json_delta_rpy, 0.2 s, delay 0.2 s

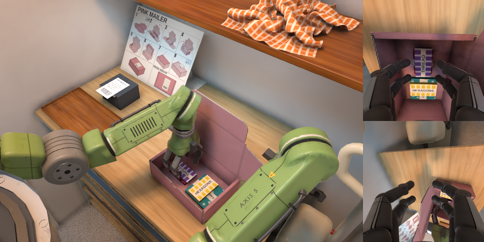R 584 -227 991, 38 23 -89, -92 8 -37, 36, tips 18 -26 147, 18 26 146, -18 26 147, -18 -26 147. L 530 26 862, 0 0 -100, 100 -8 0, 53, tips 18 34 146, 18 -35 146, -18 -34 146, -18 35 147. Base. Camera 147 -325 1580, 51 48 -71, 68 -73 0

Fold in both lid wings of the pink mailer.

{"left": {"position": {"x": 0.6, "y": 0.9, "z": -0.2}}}
